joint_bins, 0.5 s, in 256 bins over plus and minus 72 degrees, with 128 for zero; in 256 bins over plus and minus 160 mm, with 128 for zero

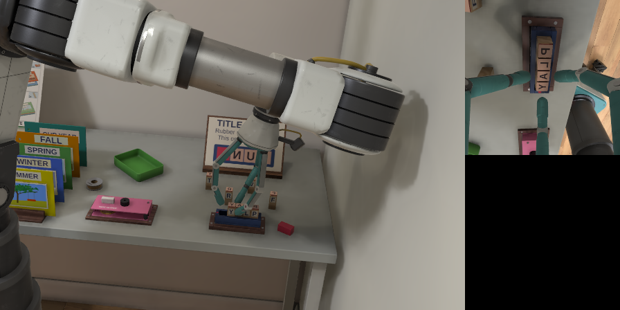R joints 70 63 -85 101 -89 79 32, 418 -246 734, -22 17 -96, -98 -8 20, 35, tips 0 -24 199, 21 12 200, -20 12 199. Torso joints 293. Base. Camera -390 -746 1358, 75 47 -47, 56 -82 7

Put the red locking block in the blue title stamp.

139 123 123 136 97 146 116 51 128 128 128 128 128 128 128 128 128 128 128 128 128
